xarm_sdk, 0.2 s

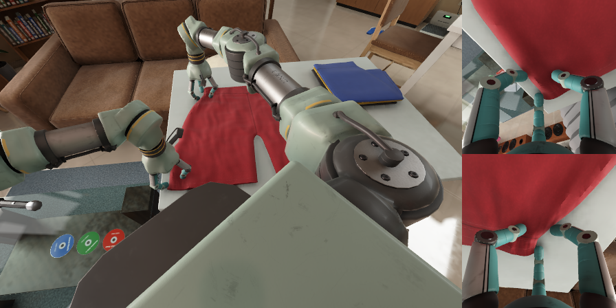R 641 -401 14, 0 -1 -100, 82 57 -1, 44, tips 0 -32 146, 25 15 145, -25 14 145. L 390 -94 14, 0 -1 -100, -64 -77 1, 45, tips 0 32 145, 26 -15 145, -26 -15 145. Base. Head -41 56. Camera 64 -62 531, 43 -36 -83, -66 -75 -1
right.set_servo_cartesian([641.0, -401.0, 14.4, -179.6, 0.2, 125.1])
right.set_gripper_position(264)
right.move_thumb(0.0, -32.5, 145.6)
right.move_index(25.2, 14.7, 145.0)
right.move_middle(-24.7, 14.2, 145.3)
left.set_servo_cartesian([389.8, -93.6, 14.1, 179.4, -0.2, -39.7])
left.set_gripper_position(272)
left.move_thumb(0.0, 32.0, 145.2)
left.move_index(25.8, -15.1, 145.0)
left.move_middle(-26.2, -15.4, 145.1)
base.move(0.0, 0.0, 0.0)
head.move(-41.4, 56.0)

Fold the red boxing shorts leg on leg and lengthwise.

right.set_servo_cartesian([639.3, -402.9, 10.8, -180.1, 0.1, 125.1])
right.set_gripper_position(230)
right.move_thumb(0.0, -28.5, 145.6)
right.move_index(22.2, 12.7, 145.0)
right.move_middle(-22.7, 13.2, 145.3)
left.set_servo_cartesian([388.8, -94.5, 11.6, 180.0, 0.0, -39.6])
left.set_gripper_position(244)
left.move_thumb(0.0, 29.8, 145.8)
left.move_index(23.6, -13.5, 145.3)
left.move_middle(-24.2, -14.4, 145.1)
base.move(0.1, 0.2, 0.0)
